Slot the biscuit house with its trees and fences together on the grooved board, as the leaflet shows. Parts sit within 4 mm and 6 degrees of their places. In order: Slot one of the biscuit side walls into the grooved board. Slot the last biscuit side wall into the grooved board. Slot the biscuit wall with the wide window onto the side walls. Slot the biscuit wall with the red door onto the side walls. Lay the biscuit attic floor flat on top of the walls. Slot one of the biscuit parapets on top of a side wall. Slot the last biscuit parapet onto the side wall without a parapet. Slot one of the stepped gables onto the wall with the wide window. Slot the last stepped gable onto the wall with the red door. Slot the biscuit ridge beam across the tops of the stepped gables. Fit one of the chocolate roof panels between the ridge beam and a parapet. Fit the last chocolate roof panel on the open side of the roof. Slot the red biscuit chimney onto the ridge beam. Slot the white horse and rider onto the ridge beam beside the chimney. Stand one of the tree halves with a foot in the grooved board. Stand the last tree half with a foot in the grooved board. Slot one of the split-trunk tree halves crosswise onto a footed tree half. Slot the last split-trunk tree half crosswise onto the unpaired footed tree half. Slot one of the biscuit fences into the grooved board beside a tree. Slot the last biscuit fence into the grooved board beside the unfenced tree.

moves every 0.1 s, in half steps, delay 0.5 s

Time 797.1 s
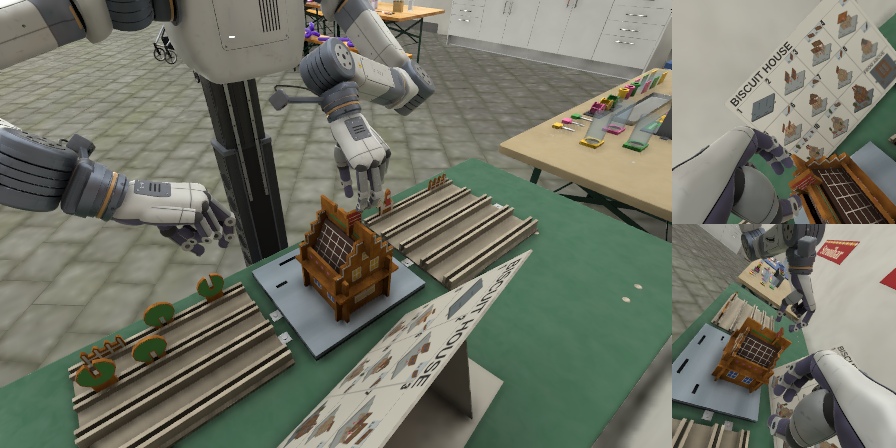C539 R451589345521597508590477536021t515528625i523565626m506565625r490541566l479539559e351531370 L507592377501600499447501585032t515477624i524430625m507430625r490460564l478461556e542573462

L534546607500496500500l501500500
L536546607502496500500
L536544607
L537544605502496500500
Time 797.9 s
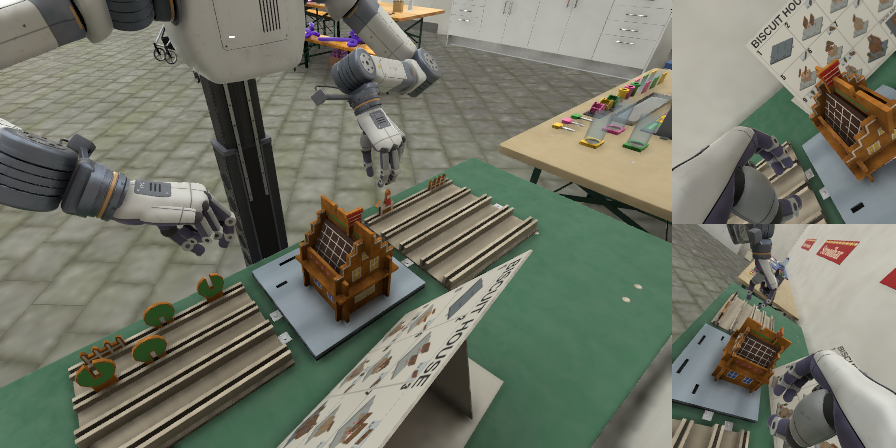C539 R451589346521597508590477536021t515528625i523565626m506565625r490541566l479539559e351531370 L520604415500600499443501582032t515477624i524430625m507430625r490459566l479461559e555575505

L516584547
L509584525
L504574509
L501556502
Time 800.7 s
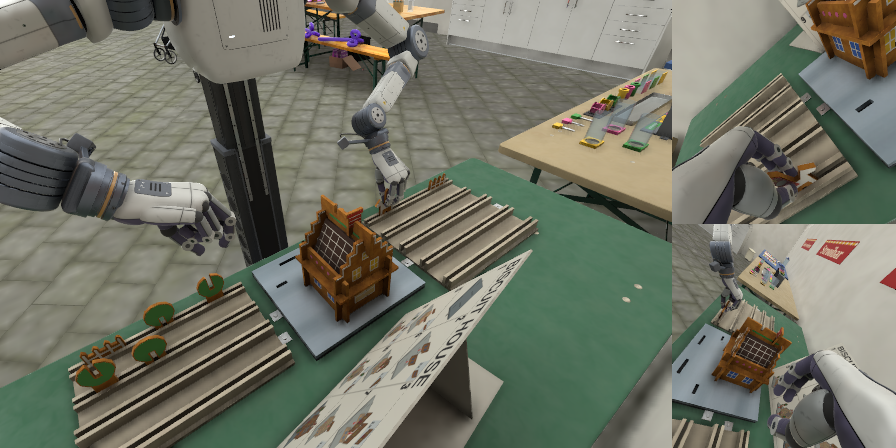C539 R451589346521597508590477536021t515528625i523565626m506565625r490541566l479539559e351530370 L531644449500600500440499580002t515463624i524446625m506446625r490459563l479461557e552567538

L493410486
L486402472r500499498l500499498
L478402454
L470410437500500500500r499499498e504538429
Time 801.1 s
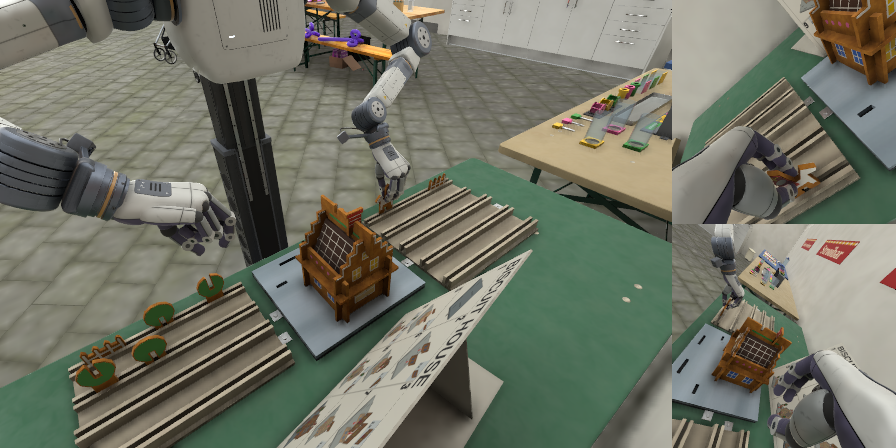C539 R451589346521597508590477536021t515528625i523565626m506565625r490541566l479539559e351530370 L531639449500600500440499580002t515463624i524446625m507446625r490459560l479460554e554565538

L461424423e496556403
L455434413e491562383
L452442408
L453444405498500500500
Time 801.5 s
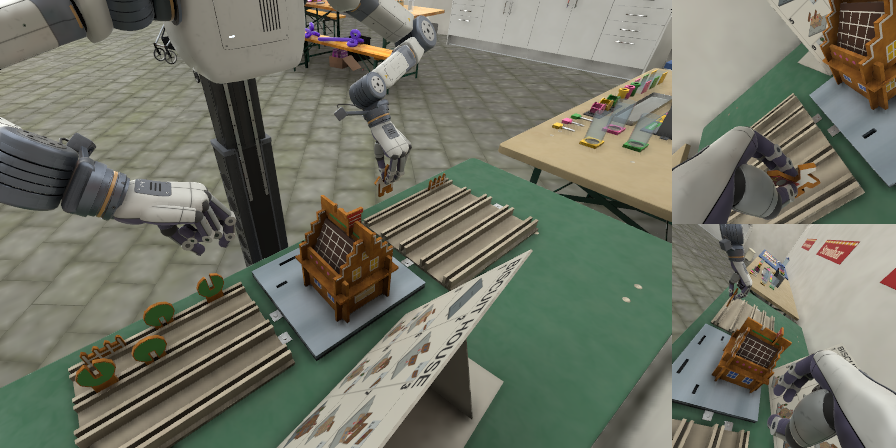C539 R451589346521597508590477536021t515528625i523565626m506565625r490541566l479539559e351530370 L530624446500600500440500580002t515463624i524446625m507446625r490459558l479459552e557561537

L455444405
L453444405
L452444406
L453444405e463498368
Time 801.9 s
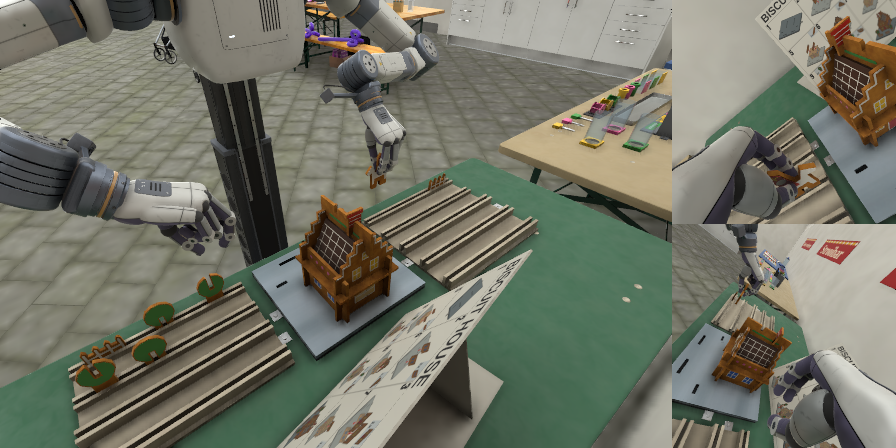C539 R451589346521597508590478536021t515528625i523565626m506565625r490541566l479539559e351530370 L522608431500600500440500580002t515463624i524446625m507446625r490458556l478459551e556570521

L453444405e464486372
L454446407498502500500
L453452411e468466392
L458464418e488446405
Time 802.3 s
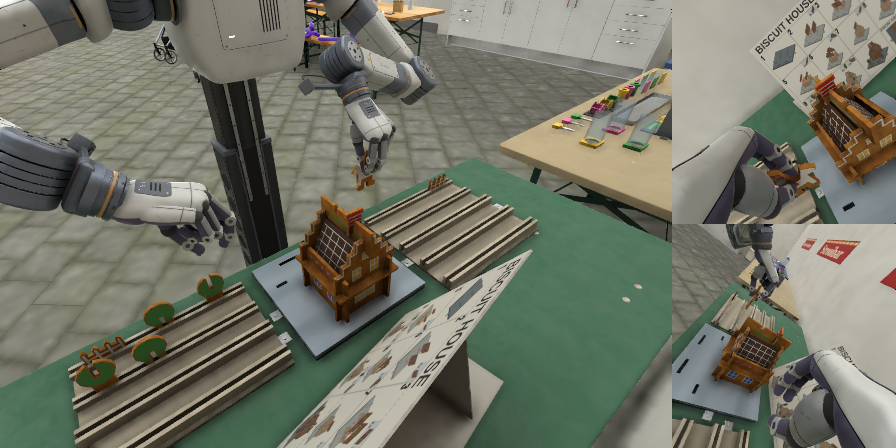C539 R451589346521597508590478536021t515528625i523565626m506565625r490541566l479539559e351530370 L513597413500600499440500580002t515463624i524446625m507446625r490458556l478459551e550579495

L472494444e508448440
L487520470e518464477
L497526493e514486501
Le507496504
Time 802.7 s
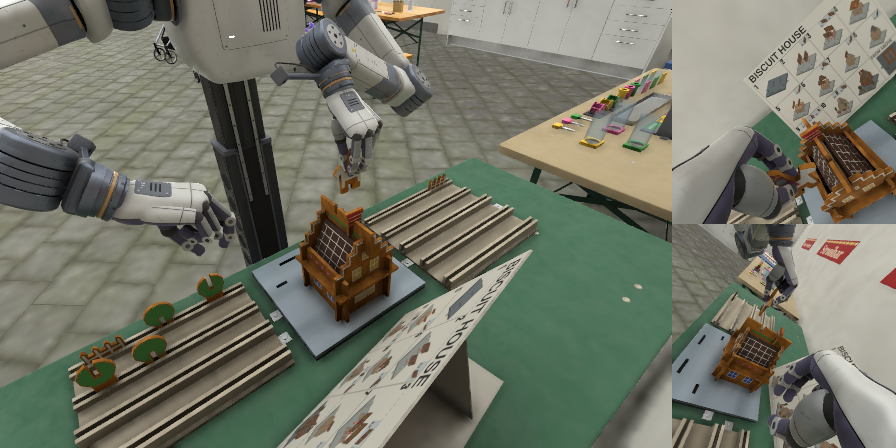C539 R451589346521597508591478536021t515528625i523565626m506565625r490541566l479539559e351531370 L506588397500600499440501580002t515463624i524446625m507446625r490458556l478459551e543577471

hold
hold
hold
L500504500498498501500
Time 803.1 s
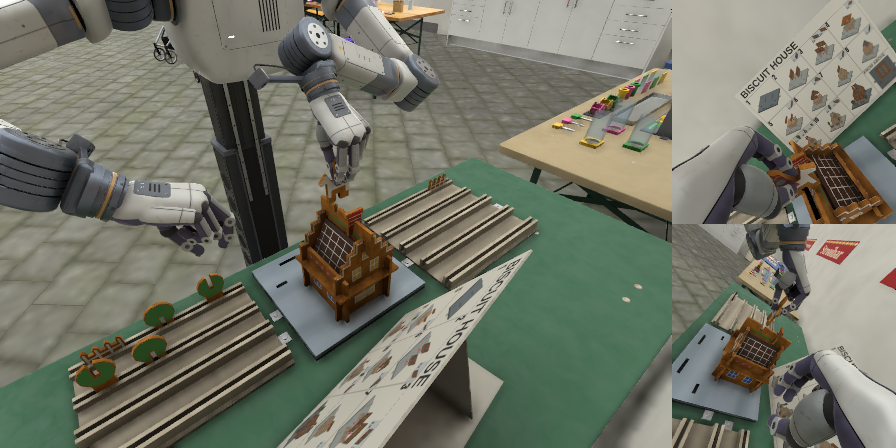C539 R451589345521597508590477536021t515528625i523565626m506565625r490541566l479539559e351530370 L499586385500600499440501580002t515463624i524446625m507446625r490458556l478459551e542569458

L498508500497498503500
L498512501
L498514500
L500516500
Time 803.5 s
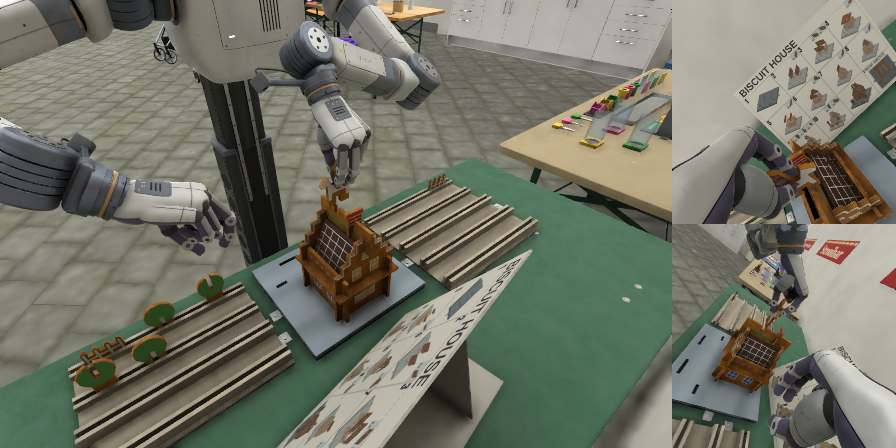C539 R451589346521597508590477536021t515528625i523565626m506565625r490541566l479539559e351531370 L499587385500600498440501580002t515463624i524446625m507446625r490458556l478459551e543568458

L500518498
L500526500
L500534500
L500536500
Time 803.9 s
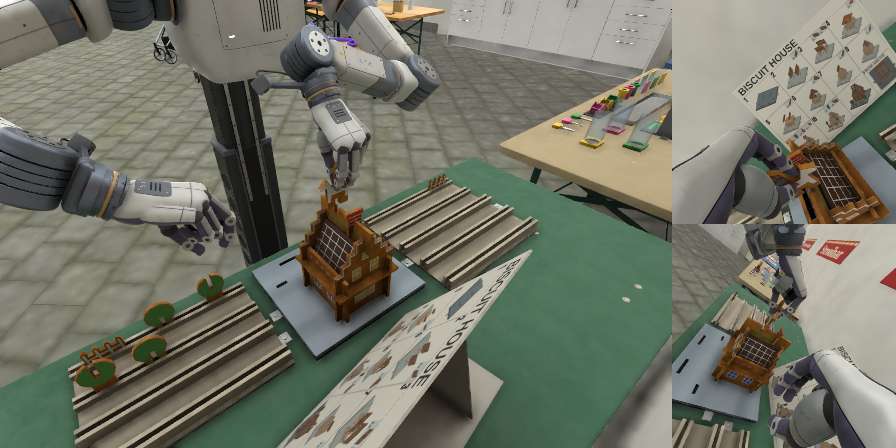C539 R451589346521597508590477536021t515528625i523565626m506565625r490541566l479539559e351530370 L499589386499600497440501580002t515463624i524446625m507446625r490458556l478459551e543569459

L500532500
L500520500
hold
hold
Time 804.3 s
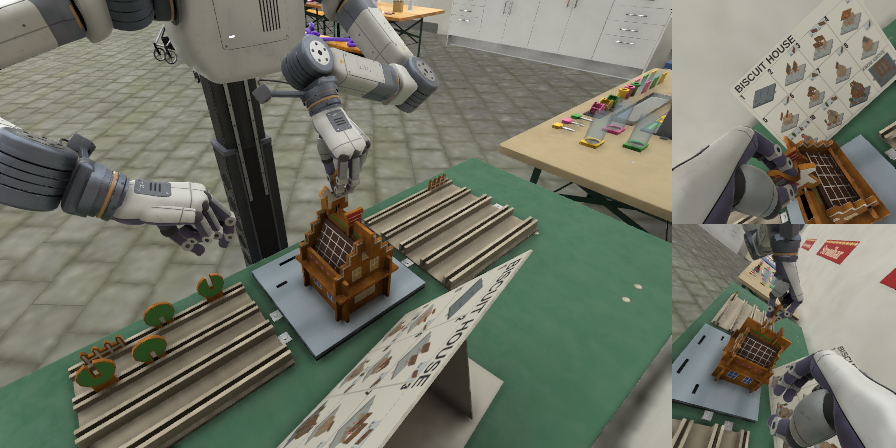C539 R451589346521597508590477536021t515528625i523565626m506565625r490541566l479539559e351530370 L499593385499600497440501580002t515463624i524446625m507446625r490458556l478459551e543570461

R497488503500506502500t500495500i500505500m500505500 L500500500t501488496i499505498m499506498r500499500
R494478509497512503500 Lt500496499i500502499m499502499r500499500
R488486518494524507500 Lt500501500i500499500m500499500r500501500
R482508524494532509500t500499500 Lt500503500i500497500m500497500r500501500
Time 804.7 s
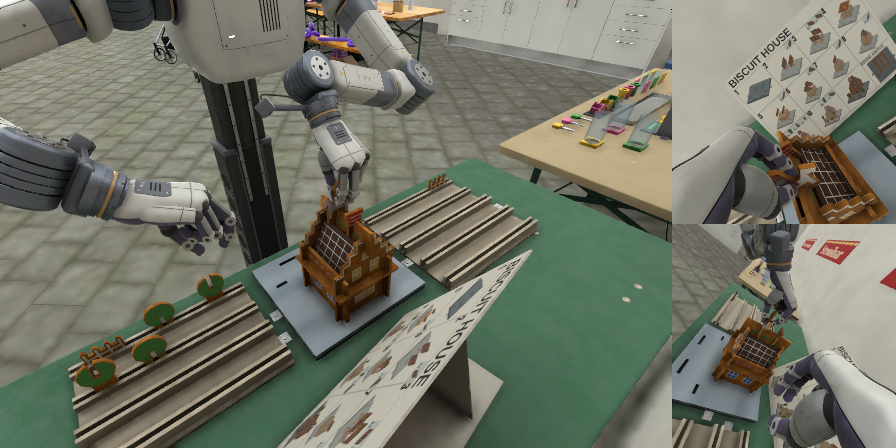C539 R451589346521597508590477536021t515528625i523565626m506565625r490541566l479539559e351530370 L499598385499600497440501580002t515463624i524446625m507446625r490458556l478459551e542573463

R479528530494538509500 L500500500t500505500i500495500m501495500
R479536530492540508500 L500496500t500514500i500485500m500485500r500501502l500500503
R479540530492540508500 L500478500t500510500i500487500m500487500r500501506l500501503
R479538530492540508500 L500458500m499492500r500501505l501502506e506482483
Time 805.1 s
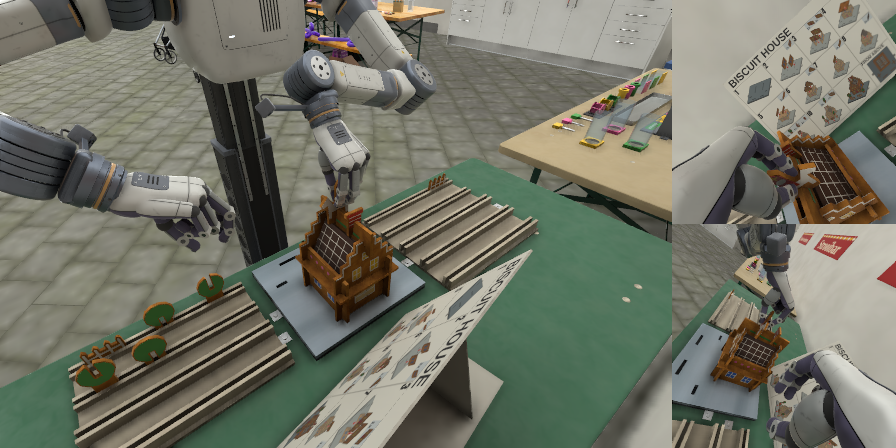C539 R450586346520598506592479532030t515524625i523569626m506569625r490541566l479539559e350529371 L499598385499600497440501580003t515464624i524445625m507445625r490457556l478459551e542573463

R479540530493540511500 L500438500e508474475
R480540530493540511500 L502430500500502500500r500500502l500500503
R481540528491538510500 L507426504498506500500r500500502l500500502
R479538528492538508500 L516430510498512500500r500500502
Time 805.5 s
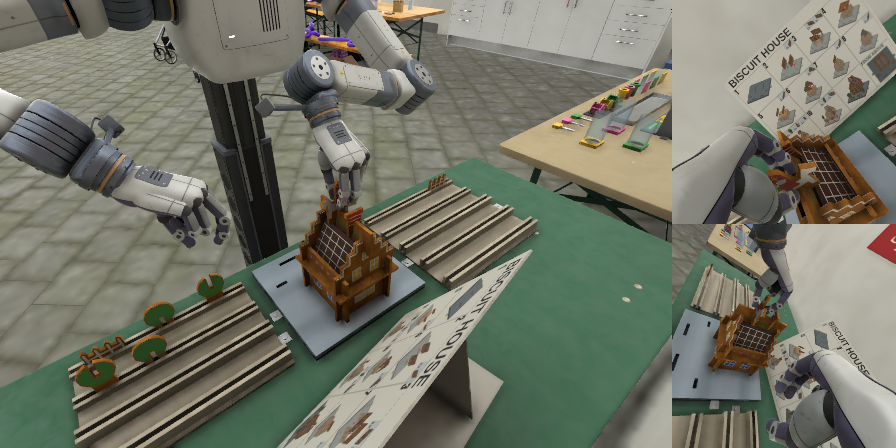C539 R446591351514599497599486509031t515524625i523570626m506570625r490541566l479539559e343525376 L499597385499600497440501580023t515473624i524435625m507435625r490459558l478459553e542573463

R479538528492540508500 L532452522496524499500r500500502
R481538526492540508500 L546478531494534501500r500500502l500500501
R483540527491540510500 L555500538494540501500
R483538527491540510500 L557506538494542501500r500500501e568484604
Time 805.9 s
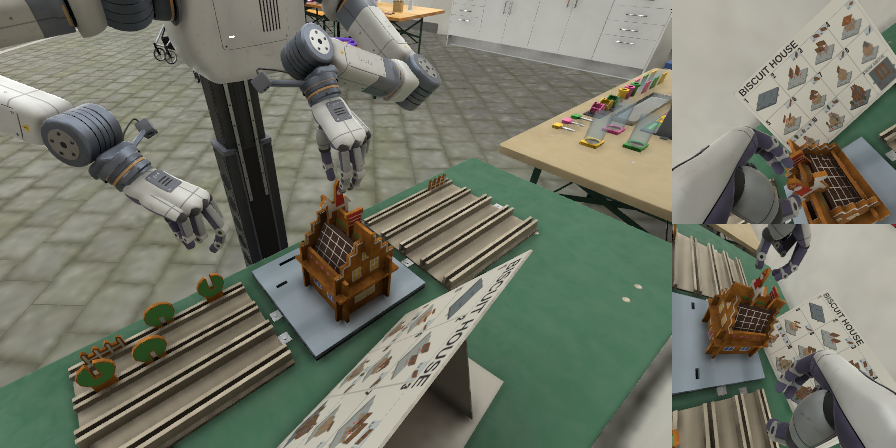C539 R442599357506599490598493484031t515524625i523570626m506570625r490541566l479539559e340523379 L499586385499600497440502580031t515476624i524430625m507430625r490460563l478460558e543569459

R481540526491542510500 L555510538494542499500l501500500
R479540526491540510500 L555508538492542498500
R479544526491540510500e535558484 L552508539492542500500
R481546526491538510500e539562484 L554508540492540500500
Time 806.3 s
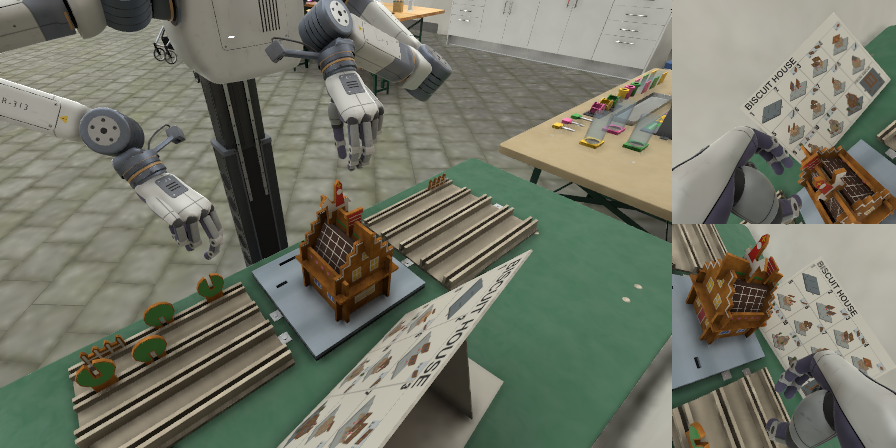C539 R437607362497599485592497460031t515524625i523570626m506570625r490541566l479539559e340525379 L506578389498600494454504589031t515476624i524430625m507430625r490460565l478461559e550565464

R484558525492536508500e542568489 L555508538492540500500
R484570523494532509500e540572497 L555508538494542501500
R488568516497520505500e531556501 L555508536494542501500
R494554507497510503500 L555508538494542501500
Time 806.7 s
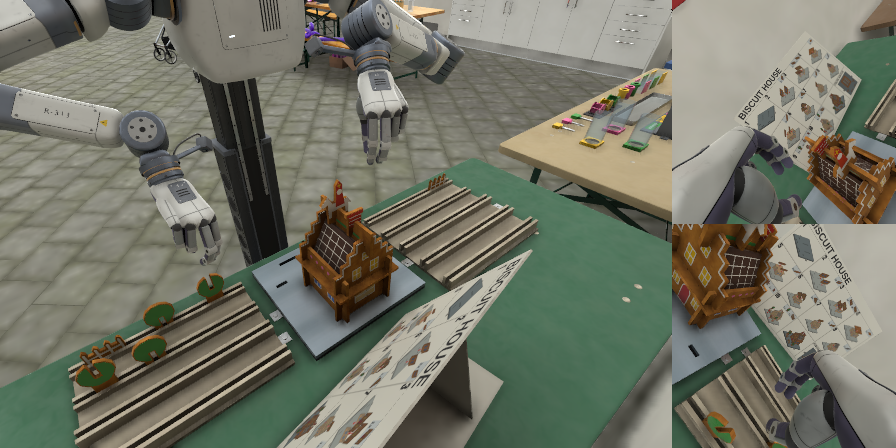C539 R434613367487598482580499440031t515524625i523570626m506570625r490541566l479539559e344533376 L515579396497600491477508597031t515476624i524430625m507430625r490460566l479461560e562562483

R498530501 L555508538492540500500
R500512500 L555508538492540500500
L555508536492542498500
L555510536492542498500
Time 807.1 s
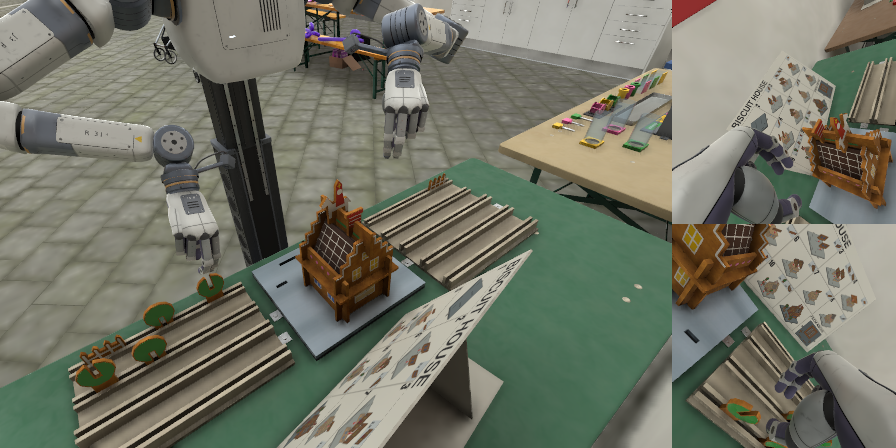C539 R430625372477596482562500422031t515524625i523570626m506570625r490541566l479539559e351545375 L526581404494599487507513599031t515476624i524430625m507430625r490460566l479461560e569555503

L555512536492542498500
L551518535494540501500
L539526528496530501500
L523534516496518501500
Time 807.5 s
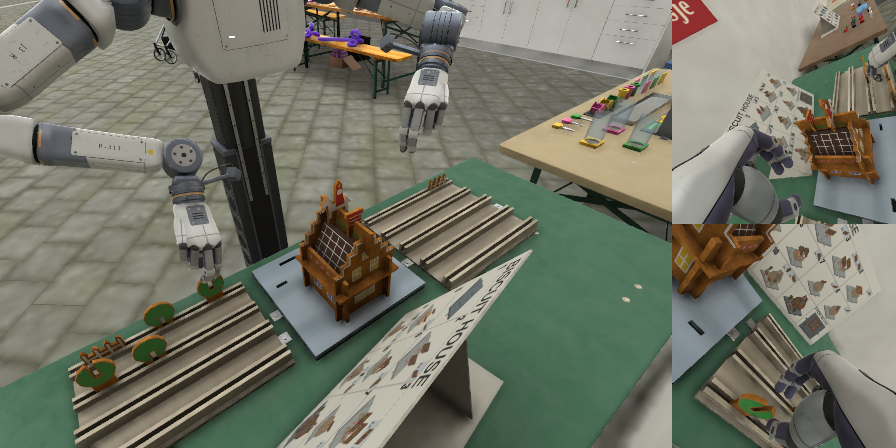C539 R429631372476595481560500420031t515524625i523570626m506570625r490541566l479539559e354551375 L535582410491598485530517594031t515476624i524430625m507430625r490460566l479461560e571547518

L509526506498508500500
hold
hold
hold
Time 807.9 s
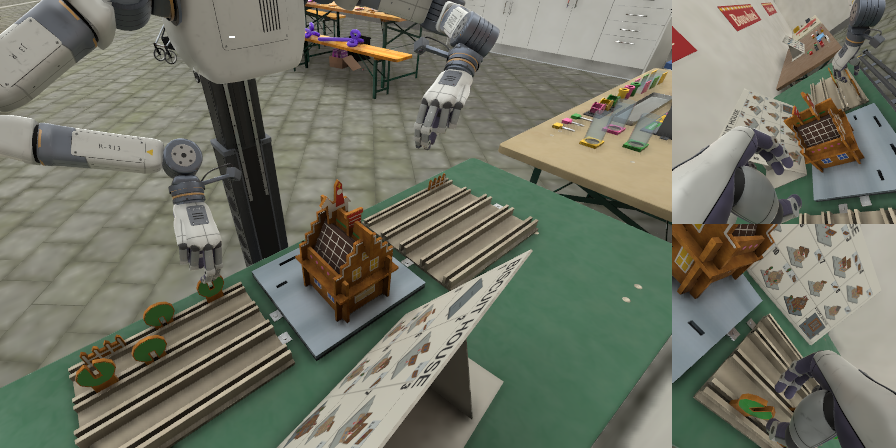C539 R429631372476595481560500420031t515524625i523570626m506570625r490541566l479539559e354551375 L547585417487598483556522580031t515476624i524430625m507430625r490460566l479461560e571544524

R500518500t500506500i500494500m500495500
R500534500500502500500
R498542501t500506500i500494500m500495500
R498538501t500505500i500494500m500495500
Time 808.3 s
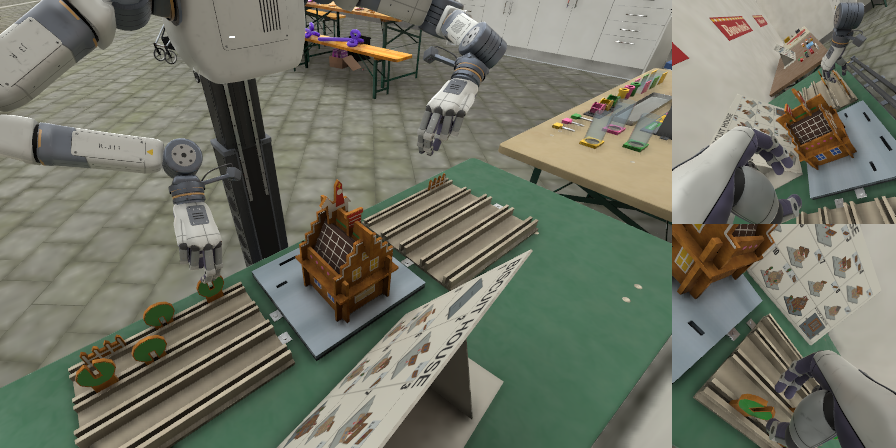C539 R429631372476595481560500420031t515524625i523570626m506570625r490541566l479539559e354551375 L548589418486597482560523577031t515476624i524430625m507430625r490460566l479461560e570545525

R500524500t500504500i500494500m500495500
R500514500t500505500i500493500m500495500
R500504500t500505500i500493500m500495500
Rt500505500i500493500m500495500
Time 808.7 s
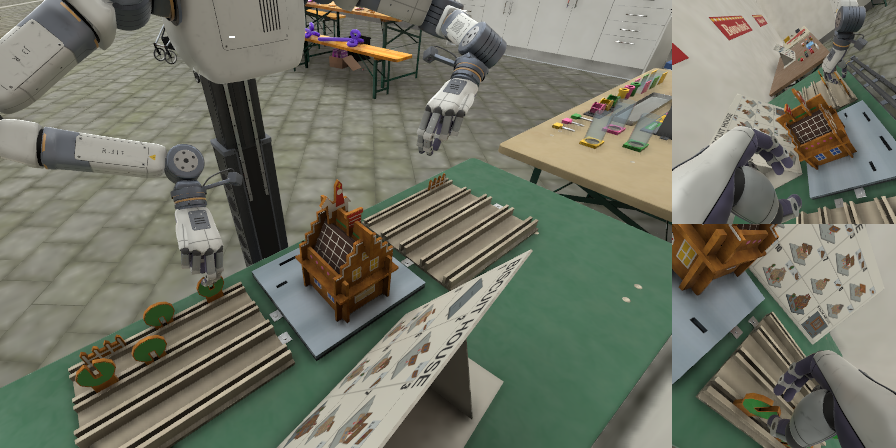C539 R429633372475595481560500420023t515528625i524565626m506566625r490541566l479539559e355552375 L548589418486597482560523577031t515476624i524430625m507430625r490460566l479461560e570545525

Rt500505500i500494499m500495500
Rt500500499i500498499m500495500
Rt500503499i499497499
Rt501510497i498493498m500498498r500500499
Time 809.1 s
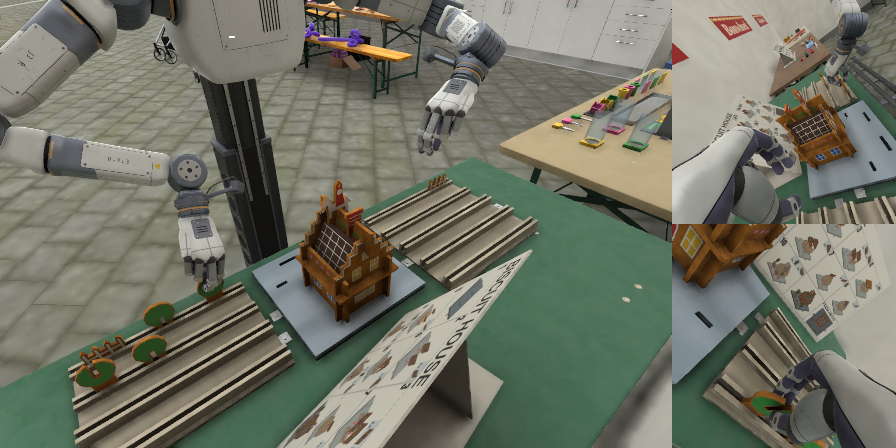C539 R429639372475595481560500420011t515533625i524558626m506560625r490541566l479539559e356555376 L548589418486597482560523577031t515476624i524430625m507430625r490460566l479461560e570545525

Rt501517495i498490497m500496497r500500497l501500498
Rt502521493i497489496m499494496
R500498500t501519493i497488495m499493496r500500497l501500497
R500492500r500500497
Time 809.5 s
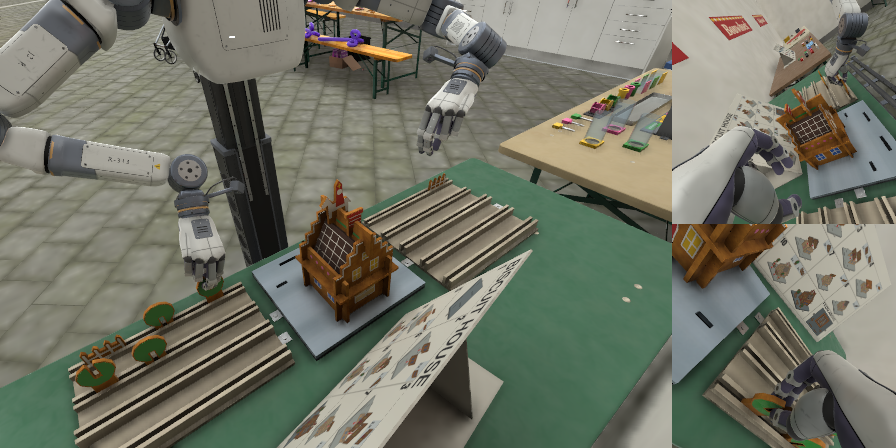C539 R429639372475595481559500420004t515535625i524554626m506554626r490541566l479539559e356555376 L548589418486597482560523577031t515476624i524430625m507430625r490460566l479461560e570545525

R500474500l501500497
R501454502r500500497
R507436506
R519428515r500500497l500500498
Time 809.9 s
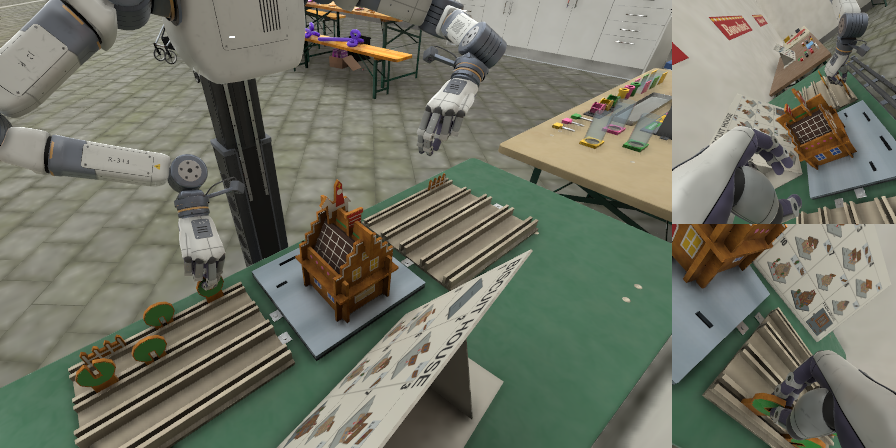C539 R429639372475595481559500420000t516538625i524553626m506554625r490541564l479539558e356555376 L548589418486597482560523577031t515476624i524430625m507430625r490460566l479461560e570545525

R549446536e541524485
R577472557e581564486
R597492574500500502500m500492496r499501499l500501499
R601498577
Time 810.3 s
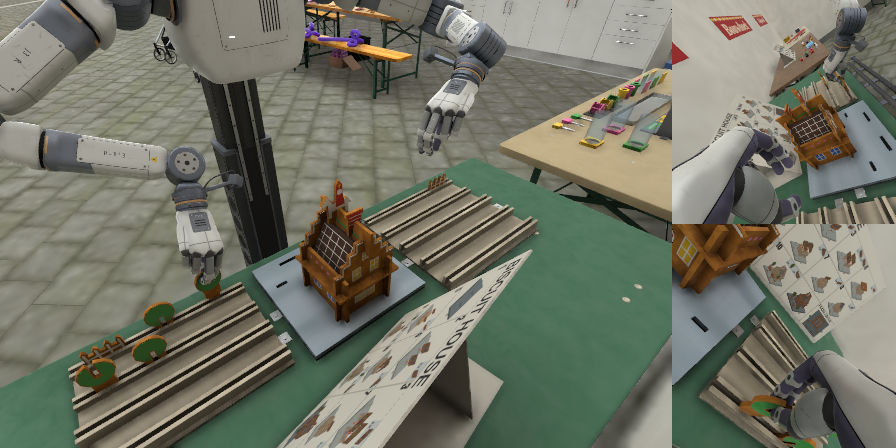C539 R429633372475595482559500420000t515538625i525552626m506555625r491540560l480539554e355553376 L548589418486597482560523577031t515476624i524430625m507430625r490460566l479461560e570545525

R599500577
R599500577r500501499l500501499e624580525
R599500577e628570532
R599500575e627560538
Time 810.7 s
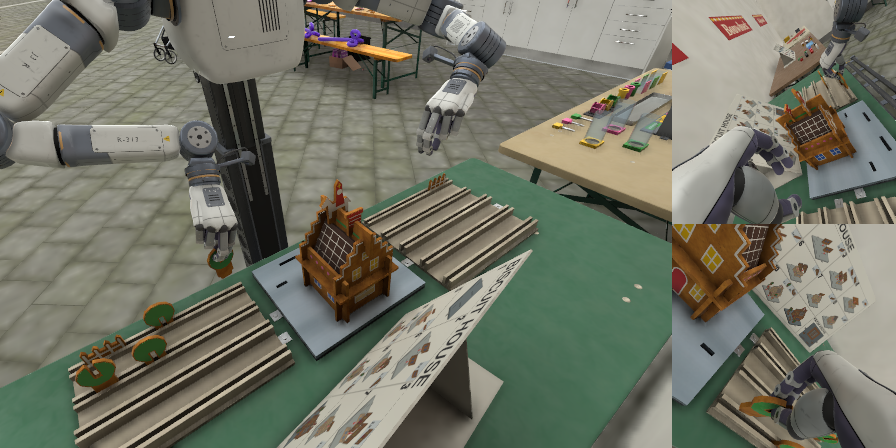C539 R439624380476595481559500420000t515538624i525552626m506555625r491540558l479539553e361556373 L548589418486597482560523577031t515476624i524430625m507430625r490460566l479461560e570545525

R602500571r500501499l500501499e625552546 L500502500
R606500566498498500500e622540549
R612500557e620526549
R615500546e614514549
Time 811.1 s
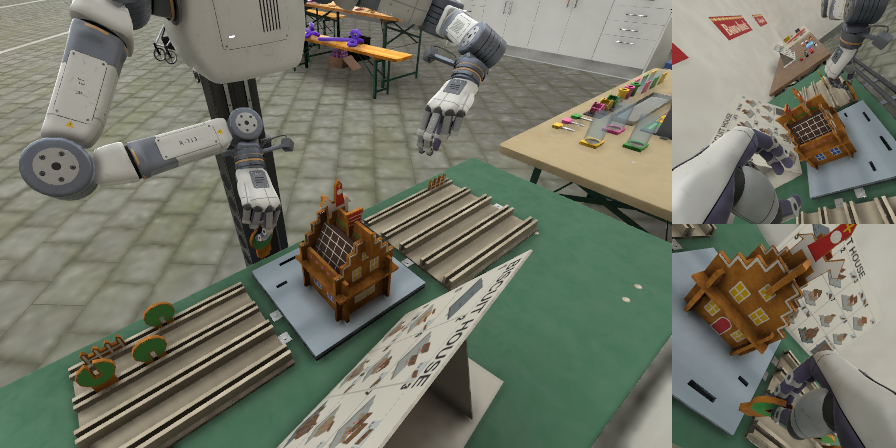C539 R458624394475595481559500419000t515538624i525552626m507555625r490541557l479541552e383574376 L548589418486597482560523577031t515476624i524430625m507430625r490460566l479461560e570545525

R619498534e610504547
R619502526e602496547
R608520519e586494545
R589540515t503518493r499501500e564496542
